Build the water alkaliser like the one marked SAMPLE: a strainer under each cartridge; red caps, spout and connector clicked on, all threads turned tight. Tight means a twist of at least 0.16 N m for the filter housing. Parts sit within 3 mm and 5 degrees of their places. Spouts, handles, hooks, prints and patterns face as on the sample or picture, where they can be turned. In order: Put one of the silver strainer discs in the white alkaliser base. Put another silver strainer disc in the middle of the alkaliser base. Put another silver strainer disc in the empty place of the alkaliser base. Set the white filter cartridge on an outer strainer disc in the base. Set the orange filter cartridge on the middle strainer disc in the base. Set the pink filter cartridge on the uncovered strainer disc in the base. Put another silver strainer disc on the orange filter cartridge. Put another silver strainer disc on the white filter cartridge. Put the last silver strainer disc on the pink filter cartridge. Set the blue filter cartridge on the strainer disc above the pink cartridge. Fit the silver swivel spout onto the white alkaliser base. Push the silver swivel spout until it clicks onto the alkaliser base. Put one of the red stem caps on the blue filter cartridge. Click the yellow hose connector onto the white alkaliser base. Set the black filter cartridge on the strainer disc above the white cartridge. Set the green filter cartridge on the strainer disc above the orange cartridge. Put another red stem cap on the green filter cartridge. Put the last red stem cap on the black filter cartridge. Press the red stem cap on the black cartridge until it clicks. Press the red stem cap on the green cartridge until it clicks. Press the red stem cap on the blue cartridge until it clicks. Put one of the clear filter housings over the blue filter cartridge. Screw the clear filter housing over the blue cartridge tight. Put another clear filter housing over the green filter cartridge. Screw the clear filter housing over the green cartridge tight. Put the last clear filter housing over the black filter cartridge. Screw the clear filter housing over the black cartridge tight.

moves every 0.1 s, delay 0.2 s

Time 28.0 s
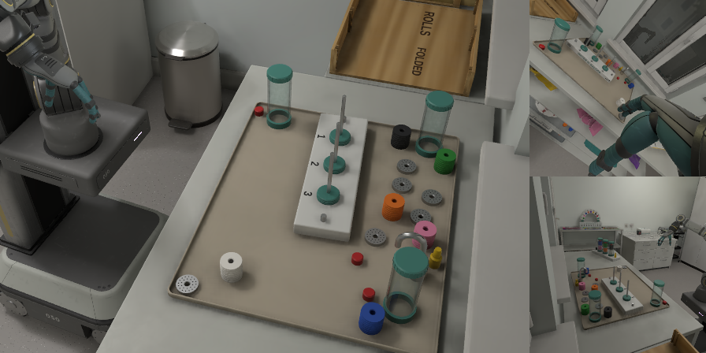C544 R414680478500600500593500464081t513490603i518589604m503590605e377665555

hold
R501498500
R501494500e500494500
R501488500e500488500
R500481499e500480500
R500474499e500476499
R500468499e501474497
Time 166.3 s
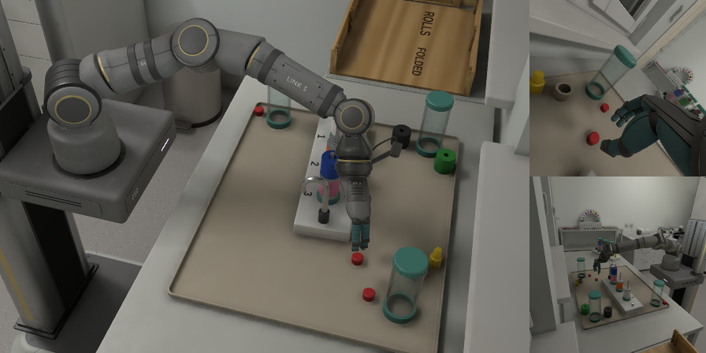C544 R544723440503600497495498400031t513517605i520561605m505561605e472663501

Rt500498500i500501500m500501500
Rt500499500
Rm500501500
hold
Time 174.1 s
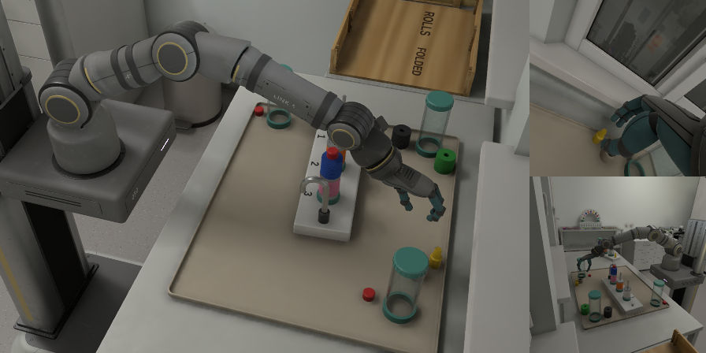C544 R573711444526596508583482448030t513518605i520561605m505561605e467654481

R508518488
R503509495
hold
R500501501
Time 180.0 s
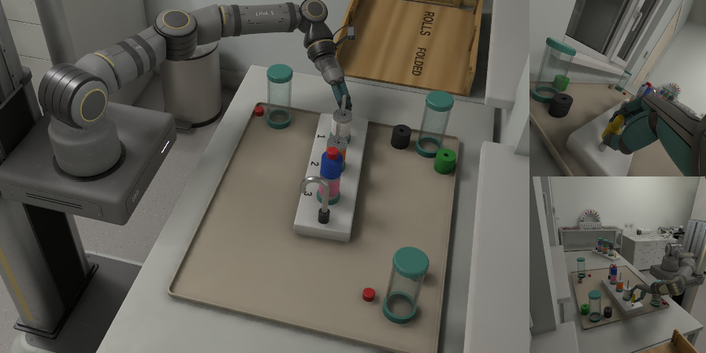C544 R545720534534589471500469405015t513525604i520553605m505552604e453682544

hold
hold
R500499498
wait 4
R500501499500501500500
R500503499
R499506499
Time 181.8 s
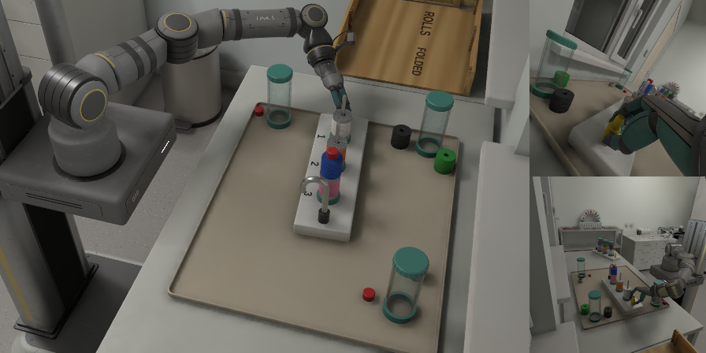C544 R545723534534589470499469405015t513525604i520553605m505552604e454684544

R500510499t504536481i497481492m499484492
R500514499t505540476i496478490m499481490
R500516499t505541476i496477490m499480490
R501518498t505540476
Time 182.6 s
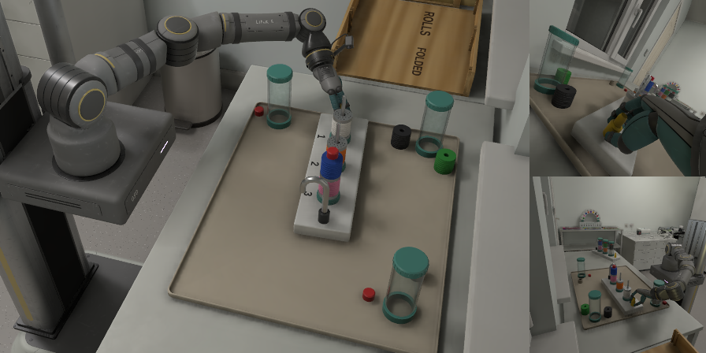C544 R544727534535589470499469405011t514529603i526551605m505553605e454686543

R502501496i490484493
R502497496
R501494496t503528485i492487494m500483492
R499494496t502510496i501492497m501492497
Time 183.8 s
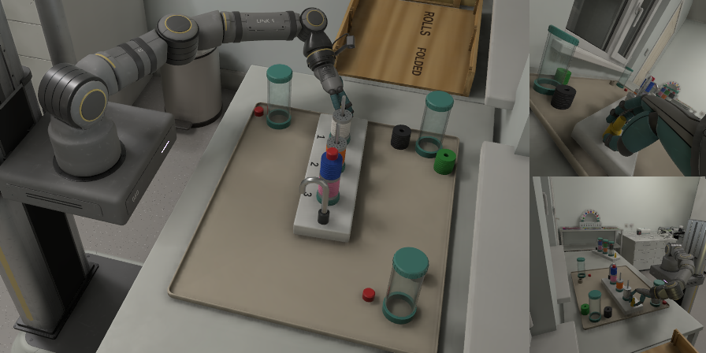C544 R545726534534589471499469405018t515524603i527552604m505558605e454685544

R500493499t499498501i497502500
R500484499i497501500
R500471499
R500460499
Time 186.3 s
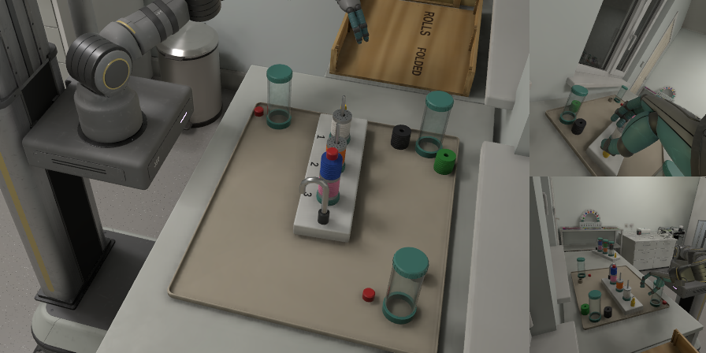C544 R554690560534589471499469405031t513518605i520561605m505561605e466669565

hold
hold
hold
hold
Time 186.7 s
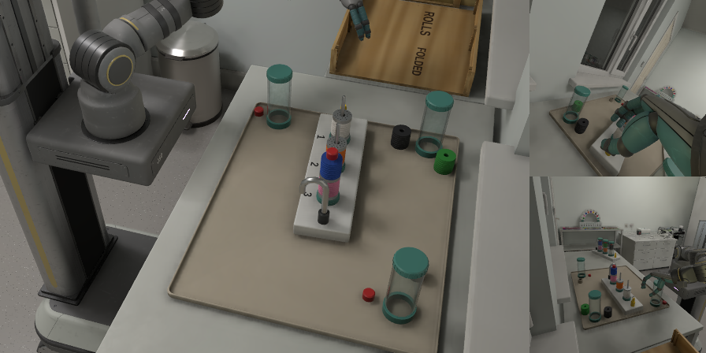C544 R554689560534589471499469405031t513518605i520561605m505561605e466669565

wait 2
Re500495498
hold
Re501489495
hold
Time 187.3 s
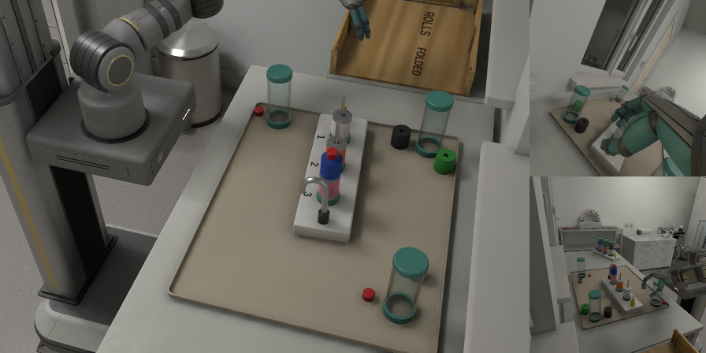C544 R554690560534589471499469405031t513518605i520561605m505561605e466669565

Re502489492
hold
Re504491491
hold
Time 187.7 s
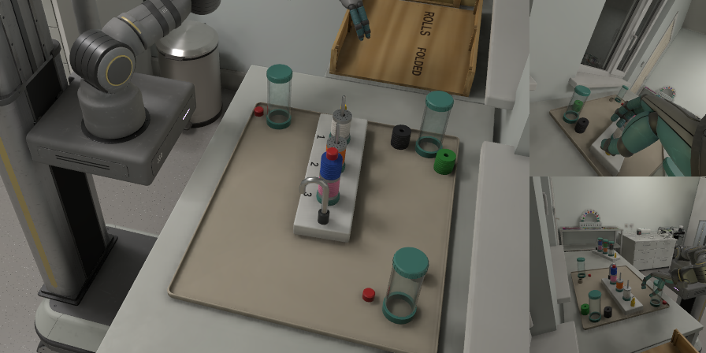C544 R554690560534589471499469405031t513518605i520561605m505561605e467665562

Re505492490
hold
Re505494490
hold
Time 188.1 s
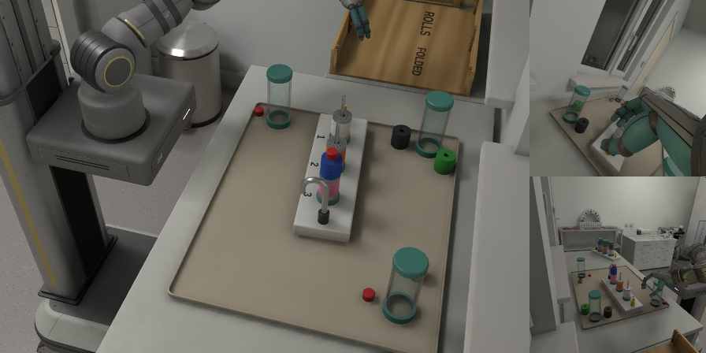C544 R554690560534589471499469405031t513518605i520561605m505561605e467663561

hold
hold
hold
hold
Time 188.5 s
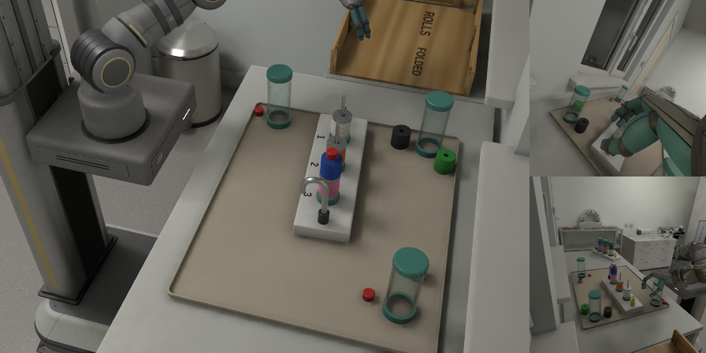C544 R554689560534589471499469405031t513518605i520561605m505561605e469662558

R503500492501499501500t500496500i500504500m500503500
R508502484503497501500t500492500i500508500m500508500
R516511470505494502500
R522522459508490503500
R526533451510487505500
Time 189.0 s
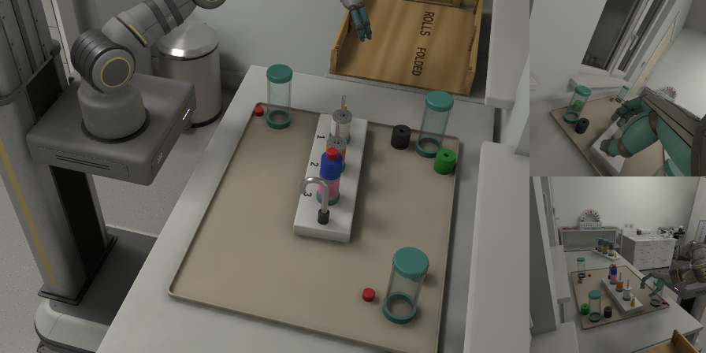C544 R555690559534590472500470405036t513515605i520564605m505564605e469660557

R528539447512484506500
R528543447512483507500
R529546447512482508500
R528547449511482508500
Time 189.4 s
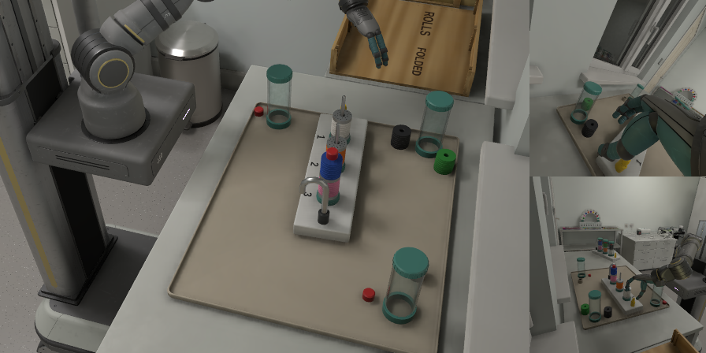C544 R563699545532594485514480403046t513510605i520568605m505569605e469652550

R526547453510484508500
R521541462508487506500
R515535473506491505500
R508522484
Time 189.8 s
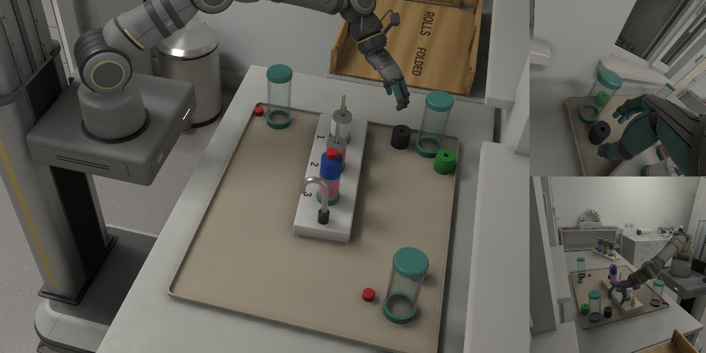C544 R572714529524597502534494406046t513510605i520569605m505569605e474653539

hold
hold
hold
R500507499
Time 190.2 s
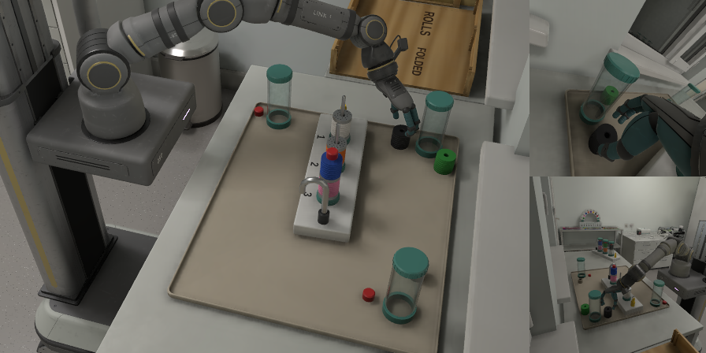C544 R576723523519598509541500409046t513510605i520569605m505569605e478659533

R500514499t500504500i500497500m500497500
R500519499t500507500i500495500m500495500
R500519500i500495500
R500513500500499500500t500505500i500495500m500495500
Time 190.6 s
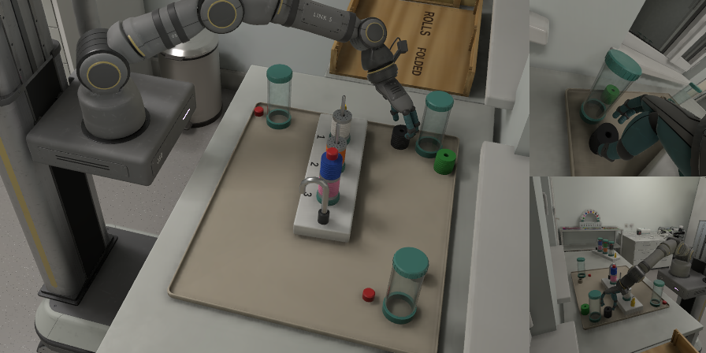C544 R576725522519598509541500409046t513510605i520568605m505569605e479660534

Rt500498500i500495500m500495500
Ri500498500m501500500
Rt500507499m500498499
Rt500514497i499496499m500496498
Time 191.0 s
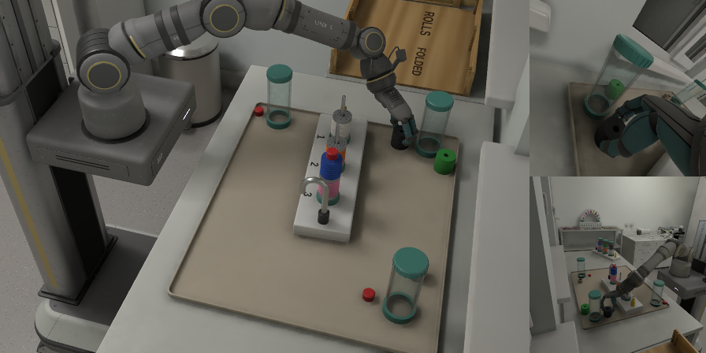C544 R577730523519598509542500409035t513515605i520563605m505564605e480662534

Rt501519496i499493499m500493498
R499495499t501516496m500492498
R499488499500499500500t501516497i499491499m500491498
R495476498500497500500i499491498
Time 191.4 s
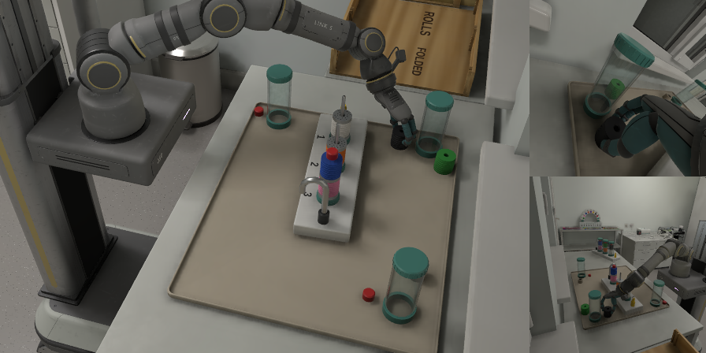C544 R576731523519598509542500409033t513517604i520562605m505563605e480662534

R489463497500494500500e485465493
R480454496500491500500
R472449495500487500500
R465449494500485500500
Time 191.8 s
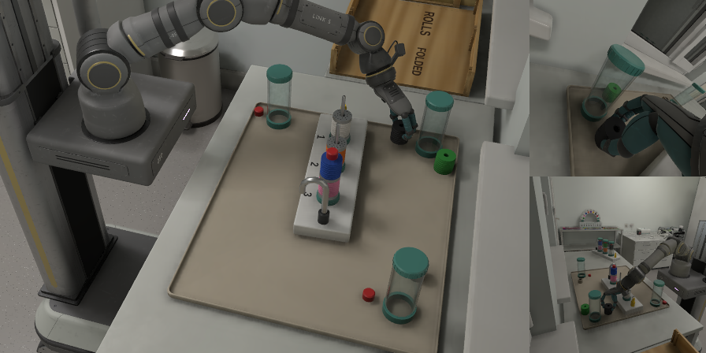C544 R575725522518598509544500410032t513517605i520561605m505562605e478657533

R460450493500484500500
R456452493500483500500
R454454492500483500500
R453459492500484501500
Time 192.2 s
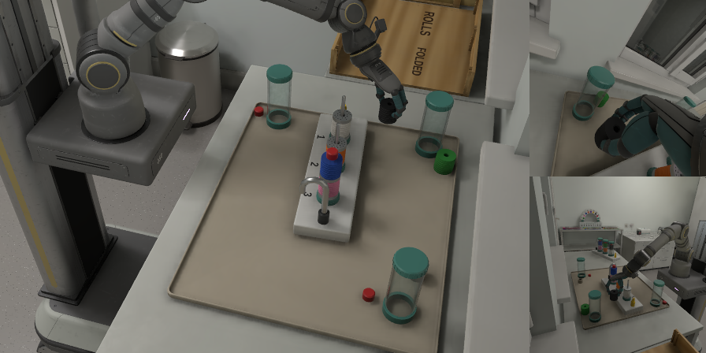C544 R563706520517598512560500420032t513517605i520561605m505562605e461634528

R455464492500487501500
R461474494501490501500
R469485495500493501500
R480494496500495501500
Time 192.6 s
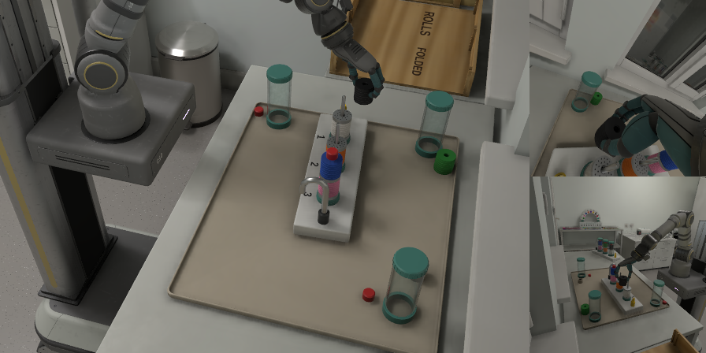C544 R550694518515598515572500430032t513517605i520561605m505562605e448625524

hold
R496500498
hold
hold
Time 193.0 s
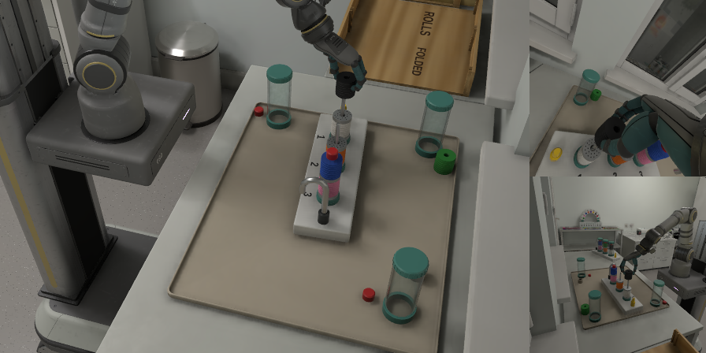C544 R542691517513598516576500435032t513517605i520561605m505562605e439621522

hold
R500503500
R500506501
R500509501
R500509500
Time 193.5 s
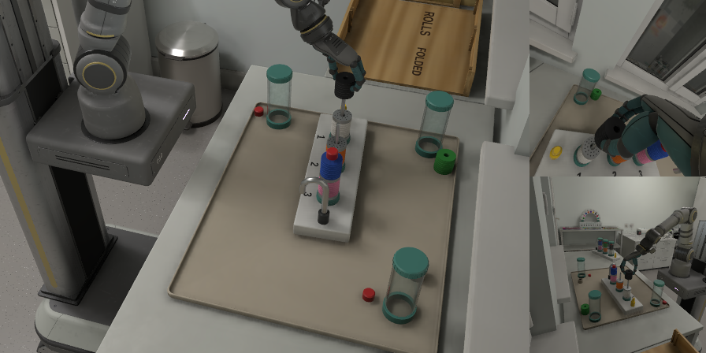C544 R541691517513598516576500435032t513517605i520561605m505562605e439621522

R500510500
R500512499
R500519500
R500525499t501513497i499495499m500494498
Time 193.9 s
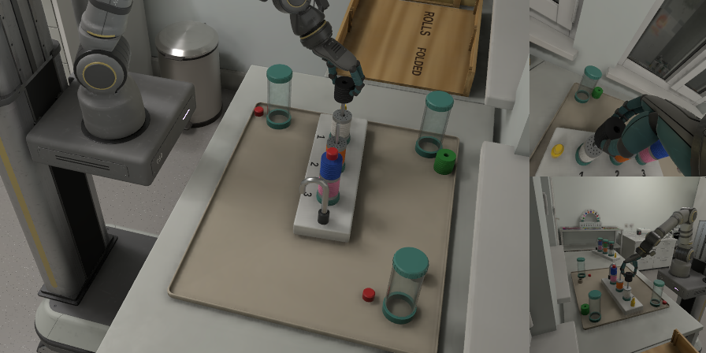C544 R541695517513598516576500435032t513517605i520561605m505562605e440621523

R500528500t500504500i500498500m500498500
R500526499t500499500i500501500m500501500
R500518499t500499500i500501500m500501500
Rt500498500i500502500m500502500
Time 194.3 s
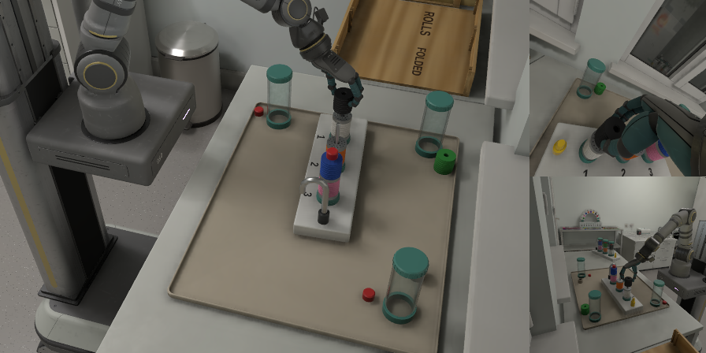C544 R542703517513598516576500435034t513515605i521562605m505563605e444623523

Rt500498500i500502500m500502500
Rt500494500i500506500m500506500
hold
Rt500496500m500503500
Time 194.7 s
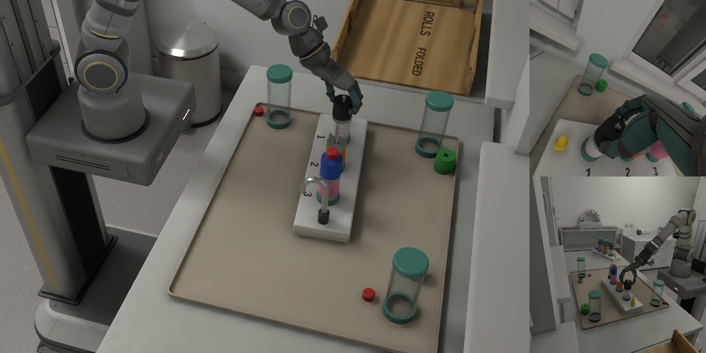C544 R541706517513598516576500435038t513513605i521564605m505565605e444623524

R499499499t500499500i499502500
R496495494501500499500
R492489487502501499500
R489482476503501498500
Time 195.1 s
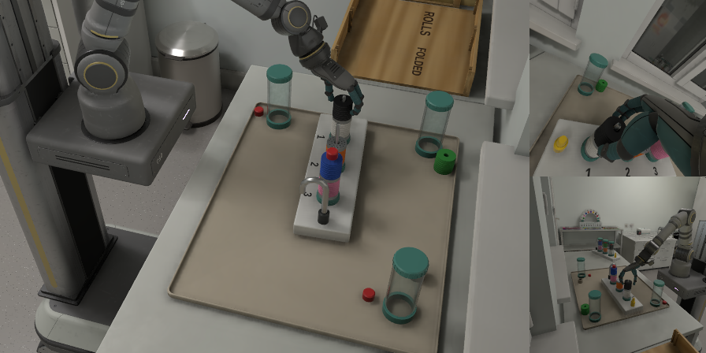C544 R541705517513598516576500435047t513509605i520569605m506569605e444623523

R490477467503501497500
R503480463503501497500
R520488464504502496500
R539500471505502496500
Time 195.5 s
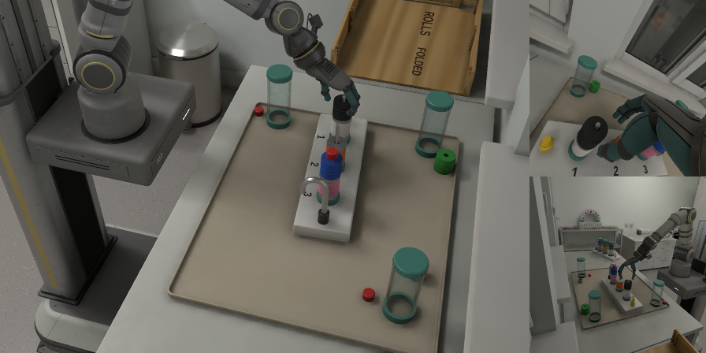C544 R539700510516597519576500435047t513509605i520569605m506569605e440621521

R553511478506502495500
R560519485506502494500
R562523491506503494500
R562526495506503493500
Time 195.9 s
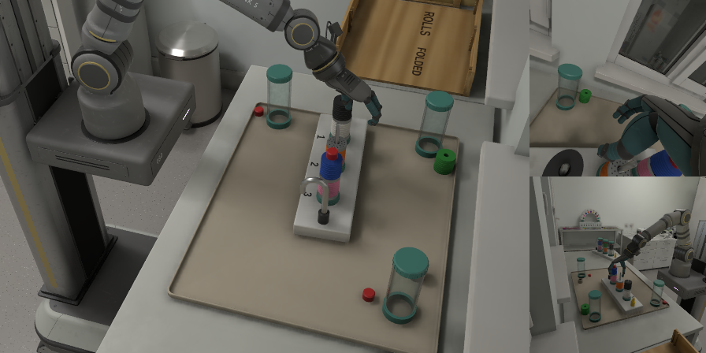C544 R551700501520595524574501433047t513509605i520569605m506569605e447624517

R561528498506503493500
R561530500506502493500
R560531502505502493500
R558532504505502494500
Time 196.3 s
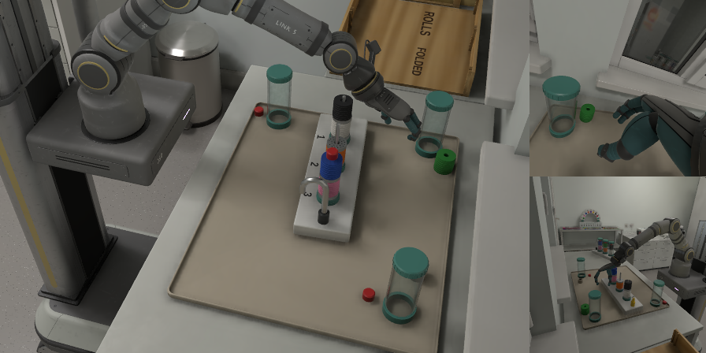C544 R574709500528591530572501431047t513509605i520569605m506569605e467640513

R554532505505502494500
R544530505
R532526504503501496500
R518517503
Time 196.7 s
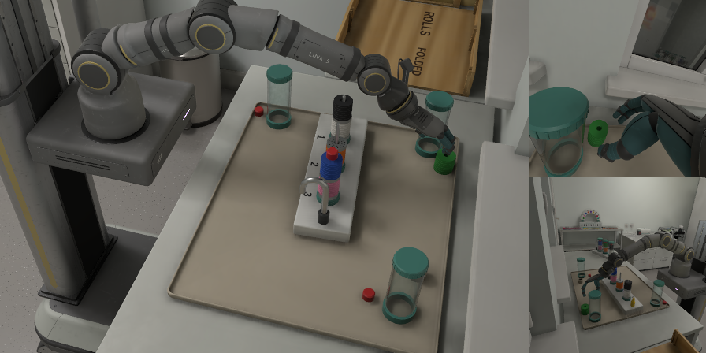C544 R590718501533588534571501430047t513509605i520569605m506569605e478656512

R508509501
hold
hold
hold
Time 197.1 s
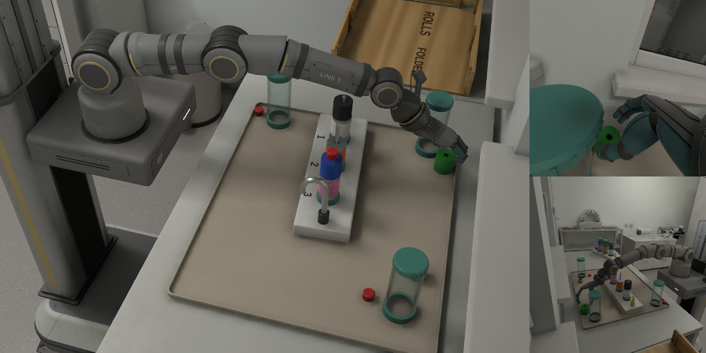C544 R597724502535586536571501429047t513509605i520569605m506569605e483673512

R500506500
R500512501t500503500i500497500m500497500
R500518501t500505500i500495500m500495500
R500518501
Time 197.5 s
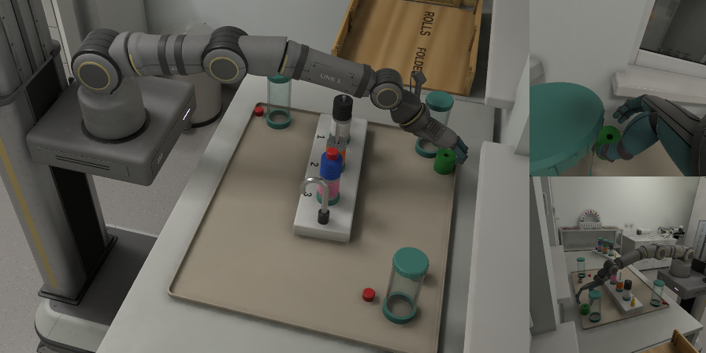C544 R597725502535586536571500429047t513509605i520569605m506569605e483673512

R500513500t500504500i500495500m500495500
Rt500504500i500495500m500495500
R499502499t500505500i500495500m500495500
Rt500501500i501500500m500499500
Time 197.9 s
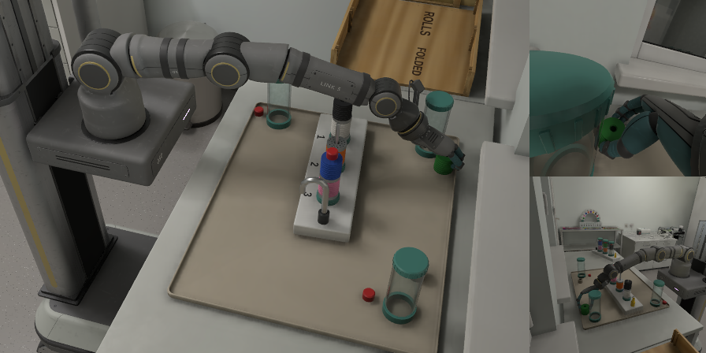C544 R597730503536586536571500429037t513514605i520563605m505564605e483676512

Rt500507498i500498499m500497499
Rt500514497i499495499m500494498
R499495500t501517496i499492498m499492497
R498486499500498500500i499492499
R492473497500492500500t501516497i499491499m500492498
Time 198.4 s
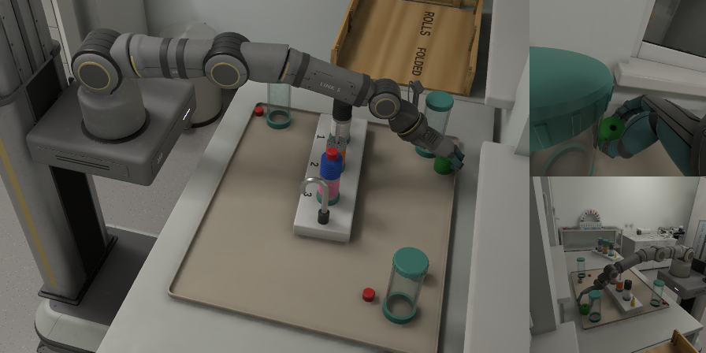C544 R597730503536586536571500429034t513515604i520562605m506562605e483676512

R480461495500484500500m500492498
R468455493500476500500
R458454494500471500500
R453456494500468500500
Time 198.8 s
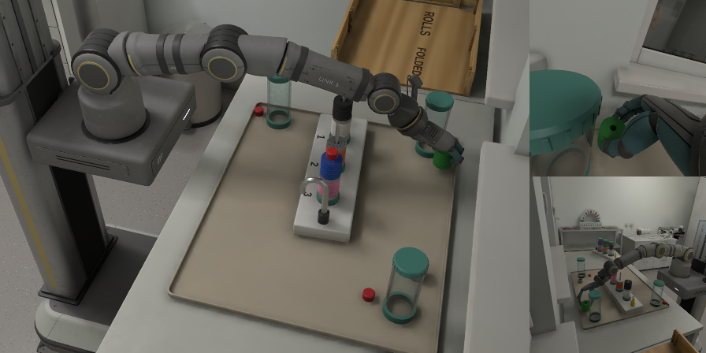C544 R593722501532587539577500436033t513516604i520562605m505562605e479664506

R449458495500466500500e458472448
R446459494500467500500e457478453
R442460493501470499500
R439461491501478499500
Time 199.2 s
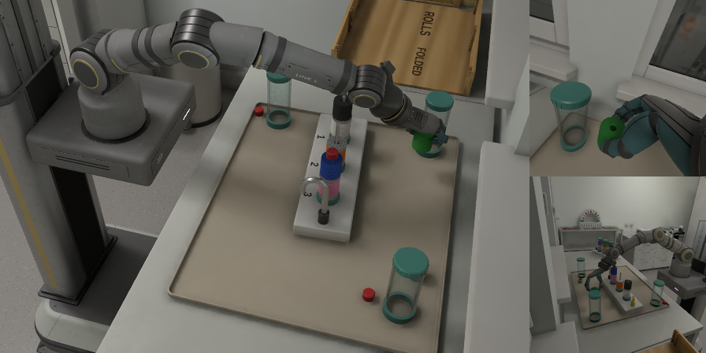C544 R580711500518587546593500462033t513516604i520561605m505562605e470653494

R436464491501487500500
R435467492
R436472492
R443480494
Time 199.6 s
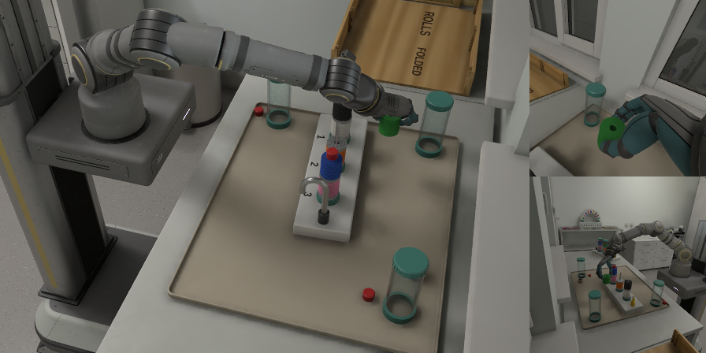C544 R561698497506587550599499489033t513516604i520561605m505562605e455645482

R454490494
R469497496
hold
R494500499
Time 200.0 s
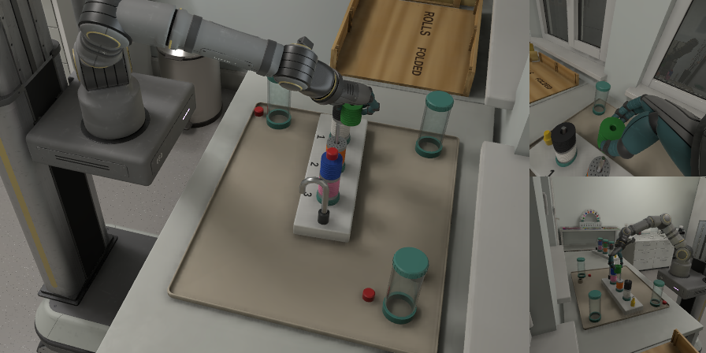C544 R540691495505587550600500490033t513516604i520561605m505562605e435633483

hold
hold
R500502500
R500506500
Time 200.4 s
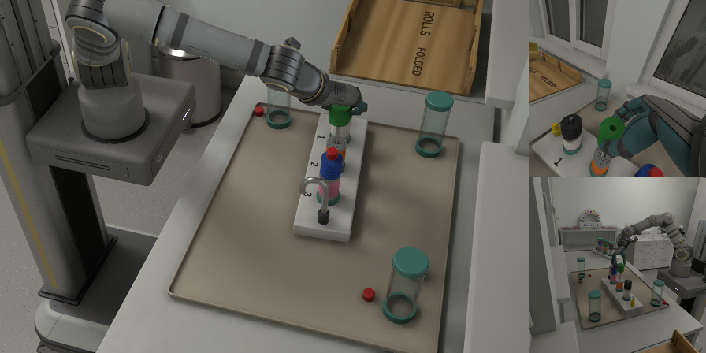C544 R537691494505586550600500490033t513516604i520561605m505562605e434633483

R500509500
R500510500
R500510500
R500512500
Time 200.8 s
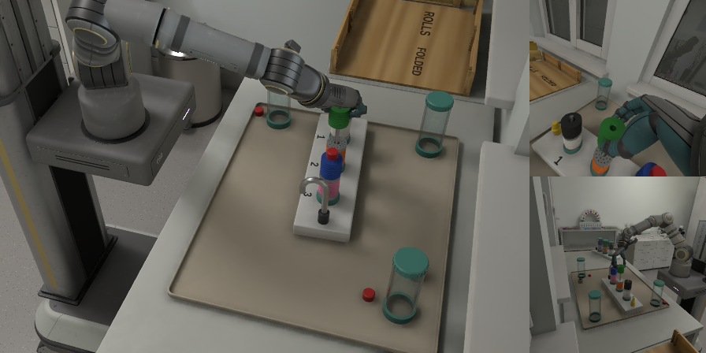C544 R537693495505586550600500490033t513516604i520561606m505562605e434633482

R500518500
R500525500t501513498i499494499m500494499
R500527500t500504500i500498500m500498500
R500525500t500499500i500501500m500501500
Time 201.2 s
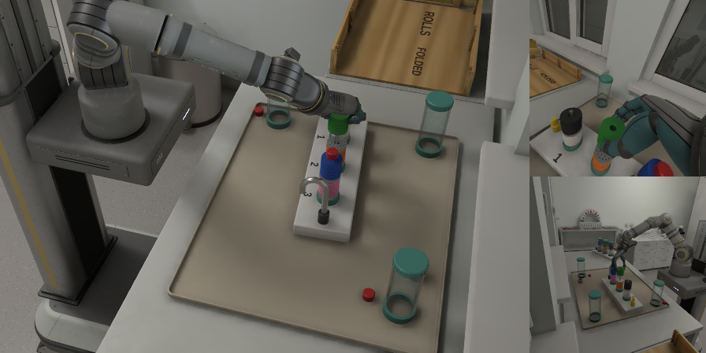C544 R537698495505586550600500490033t513516604i520562606m505562605e435635480

R500517499t500499500i500501500
Rt500499500i500502500m500502500
Rt500498500i500503500m500502500
Rt500495500i500506500m500506500
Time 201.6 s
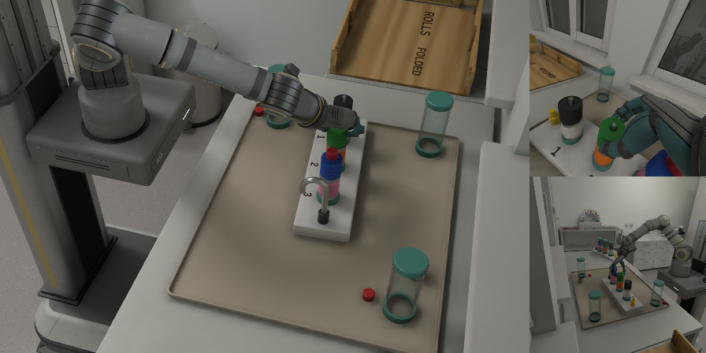C544 R537705495505586550600500490037t513513605i520563606m505563605e436637478

Rm500505500
Rt500497500
R500498499
R499491495
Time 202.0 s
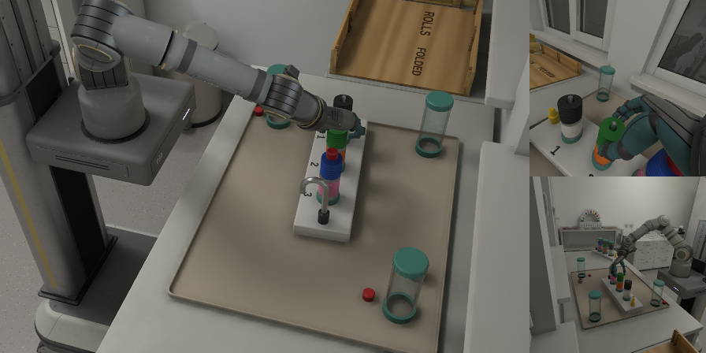C544 R537705494505586550600500490047t513509605i520569606m505569605e436637478

R499482489t500504500i500497500m500497500
R498468480499504500500t500506500i500495500m500495500
R498459470498510500500m500495500
R498457458496517501500t500505500i500495500m500495500
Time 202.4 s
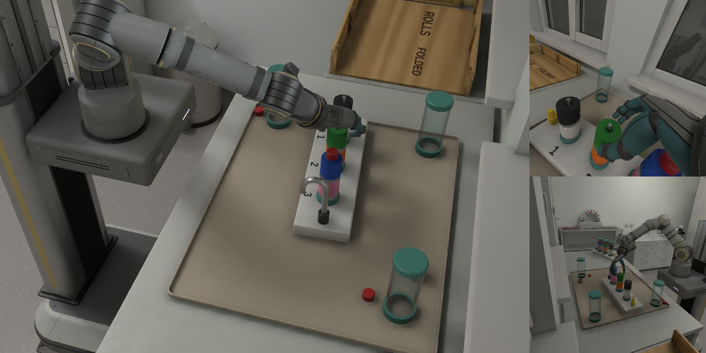C544 R537702492505586550600500490045t513511605i520568606m505568605e435637478

R499463448495523501500t500505500i500495500m500495500
R502478439494527502500t500503499i500497499m500498499
R505493435494530503500t501509498i500495499m500496499
R507509434493532504500t500501500i500498500m500499500
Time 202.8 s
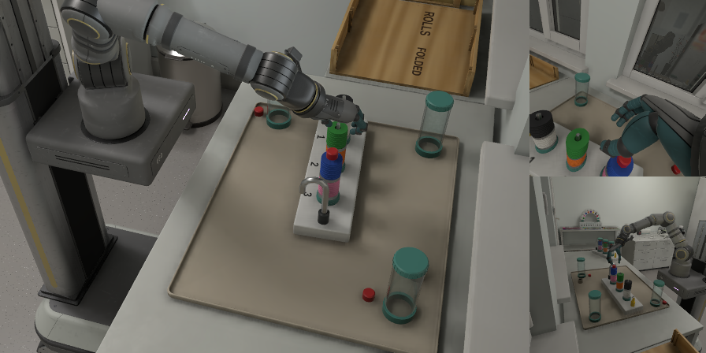C544 R537689479513589545596500471032t513517605i520562606m505561605e432631484

R508520435493534504500t500506499i500496500m500497500
R509530438493535505500t499497501i500501501m500501501
R510537441494536506500
R511542445495536506500i500502500
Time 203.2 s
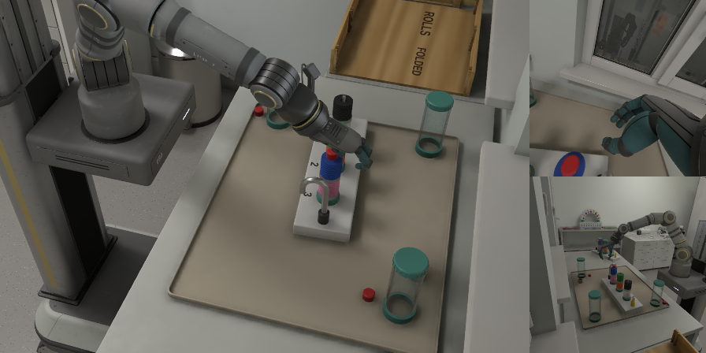C544 R540692457523592532579501439025t513521604i520558605m505559605e437630488

R511545447495535507500
R511548449495534507500
R511550451495532507500
R511552455496529507500
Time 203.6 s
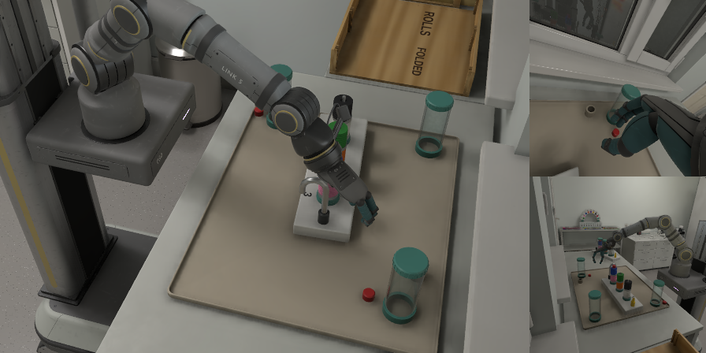C544 R543705438526595517549502413029t512519605i520560605m505560605e451635491

R510552460496526506500
R508547469497521505500
R506539478498515504500
R503525488499509502500
